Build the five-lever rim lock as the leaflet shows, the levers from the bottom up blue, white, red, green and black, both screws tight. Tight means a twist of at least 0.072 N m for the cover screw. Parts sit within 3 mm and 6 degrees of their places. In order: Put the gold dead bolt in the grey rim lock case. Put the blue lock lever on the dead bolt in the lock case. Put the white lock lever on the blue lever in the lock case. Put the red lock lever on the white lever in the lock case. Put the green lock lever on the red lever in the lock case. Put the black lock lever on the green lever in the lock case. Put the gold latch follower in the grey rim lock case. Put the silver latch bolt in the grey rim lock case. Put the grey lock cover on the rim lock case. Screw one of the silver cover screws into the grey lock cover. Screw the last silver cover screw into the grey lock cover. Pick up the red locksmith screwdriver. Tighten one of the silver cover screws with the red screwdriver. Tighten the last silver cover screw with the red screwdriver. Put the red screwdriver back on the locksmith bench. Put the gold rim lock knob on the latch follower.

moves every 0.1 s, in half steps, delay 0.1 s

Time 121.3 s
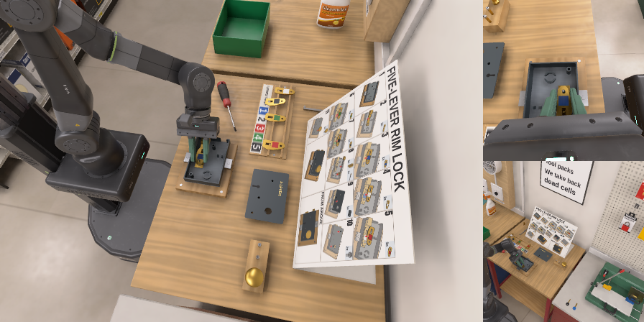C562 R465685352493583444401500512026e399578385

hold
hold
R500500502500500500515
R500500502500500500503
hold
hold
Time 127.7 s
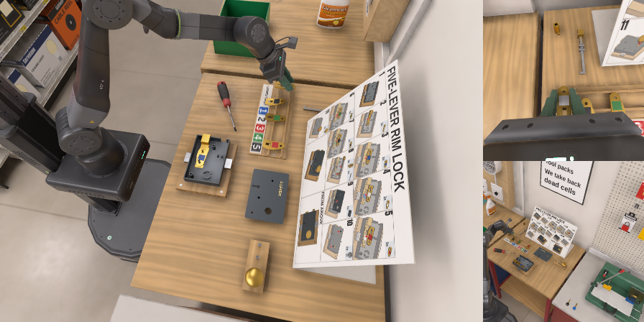C562 R537680420555583491484500401024e425593405

R451484451500532500500
R422494426500548500500
R409496415500554500500
R409498413500556500500
R409500413500558500500
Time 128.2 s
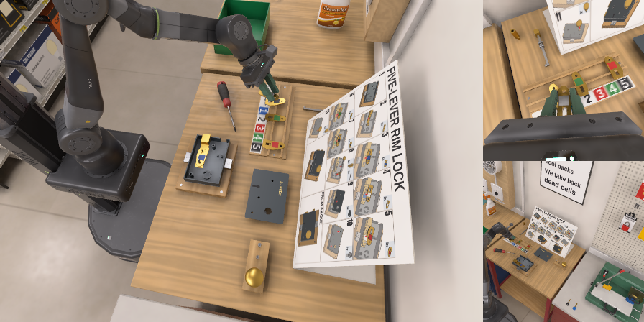C562 R520677403548583472449501414024e415586400

R409500415500558500500
R407498415498558502500
R407498415498558502500
R407500415500558502500
R406500417500558502500
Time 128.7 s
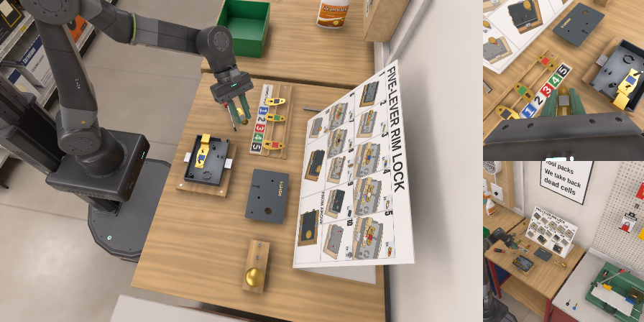C562 R496677380527583451412501452024e405580394

R406500417500558502500
R406500417500558500500
R406500417500558500500
R412500423500554502500
R439504447500536502500
